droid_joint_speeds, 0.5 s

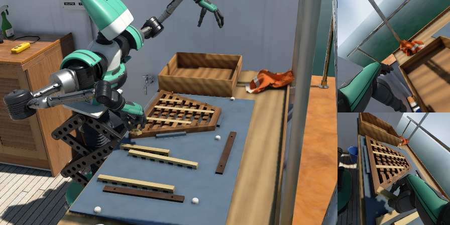R joints 107 113 -83 127 121 -71 -36, 351 -347 936, -6 7 -100, 65 76 1, 0, tips 15 33 125, 22 62 125, 6 34 76, -12 62 122, -19 33 63. L joints 57 82 0 99 84 -98 9, 462 473 1101, 0 0 -100, -100 0 0, 96, tips 15 12 123, 21 -106 124, 4 -106 125, -12 -107 122, -28 -104 102. Torso joints 164. Base. Camera 923 -1483 1677, -31 82 -48, 95 32 -6

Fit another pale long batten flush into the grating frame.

[-0.04, -0.52, 0.01, -0.10, 0.11, -0.10, -0.30, 1.00, 0.000, 0.000, 0.000, 0.000, 0.000, 0.000, 0.000, 0.000, 0.000, 0.000, 0.000, 0.000, 0.000, 0.000, 0.000, 0.00, 0.00, 0.00, 0.00, 0.00, 0.00, 0.00, 0.00, 0.000, 0.000, 0.000, 0.000, 0.000, 0.000, 0.000, 0.000, 0.000, 0.000, 0.000, 0.000, 0.000, 0.000, 0.000, 0.000, 0.000, 0.000, 0.000]
